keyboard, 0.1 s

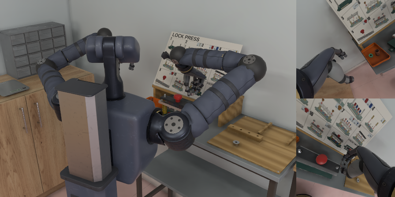R 187 577 1322, 0 100 0, 76 0 65, 19, tips 15 29 124, 25 63 126, 5 62 125, -10 42 56, -22 42 51. L -128 560 1583, 0 100 0, -70 0 -72, 73, tips 15 -3 124, 24 -91 126, 6 -91 125, -10 -40 66, -22 -39 59. Base. Camera 1561, -1 42 91, 100 1 0

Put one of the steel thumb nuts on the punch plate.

R> a18 w17 q1 x15
